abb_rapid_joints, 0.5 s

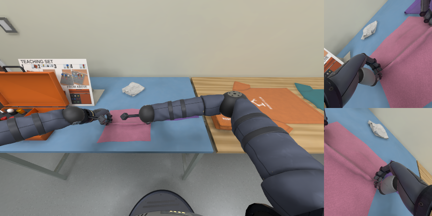R joints 81 11 -100 99 41 -80 93, 521 58 13, 1 0 -100, 100 6 1, 0, tips 16 42 122, 23 57 124, 7 57 123, -10 43 56, -22 42 51. L joints 91 69 -113 113 50 -42 53, 526 295 13, 2 0 -100, -98 20 -2, 0, tips 16 -43 122, 23 -58 124, 6 -57 124, -10 -43 56, -22 -42 51. Torso joints 619. Base. Head -3 46. Camera 130 -4 532, 70 -4 -72, -5 -100 0
T_ROB_R: MoveAbsJ [81.2,10.7,-100.1,98.5,41.3,-79.7,93.4], vmax, fine, tool0;
T_ROB_R: g_MoveTo 0.1;
T_ROB_R: Set_thumb [15.8,42.0,121.6];
T_ROB_R: Set_index [22.6,57.2,123.7];
T_ROB_R: Set_middle [6.5,56.9,123.5];
T_ROB_R: Set_ring [-10.5,42.5,56.2];
T_ROB_R: Set_little [-21.9,41.7,51.1];
T_ROB_L: MoveAbsJ [91.2,68.8,-112.7,113.3,49.8,-41.6,53.0], vmax, fine, tool0;
T_ROB_L: g_MoveTo 0.3;
T_ROB_L: Set_thumb [15.9,-42.6,121.8];
T_ROB_L: Set_index [23.4,-58.3,123.9];
T_ROB_L: Set_middle [6.3,-57.5,123.6];
T_ROB_L: Set_ring [-10.2,-42.6,56.3];
T_ROB_L: Set_little [-21.7,-41.6,51.0];
Set_torso [619.3];
Set_base [0.0,0.0,0.0];
Set_head [-2.9,45.8];

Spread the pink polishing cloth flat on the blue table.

T_ROB_R: MoveAbsJ [81.9,10.9,-99.3,99.1,42.2,-80.5,93.0], vmax, fine, tool0;
T_ROB_R: g_MoveTo 0.0;
T_ROB_R: Set_thumb [16.0,48.0,119.4];
T_ROB_R: Set_index [22.1,54.1,122.7];
T_ROB_R: Set_middle [6.3,54.8,122.5];
T_ROB_R: Set_ring [-10.7,42.8,56.2];
T_ROB_R: Set_little [-21.5,41.7,51.0];
T_ROB_L: MoveAbsJ [92.2,69.3,-112.3,114.0,51.3,-42.7,51.9], vmax, fine, tool0;
T_ROB_L: g_MoveTo 0.0;
T_ROB_L: Set_thumb [16.0,-48.5,119.7];
T_ROB_L: Set_index [22.9,-55.2,123.0];
T_ROB_L: Set_middle [5.9,-53.8,122.6];
T_ROB_L: Set_ring [-10.8,-43.1,55.6];
T_ROB_L: Set_little [-21.4,-42.1,50.5];
Set_base [-0.1,0.0,0.0];
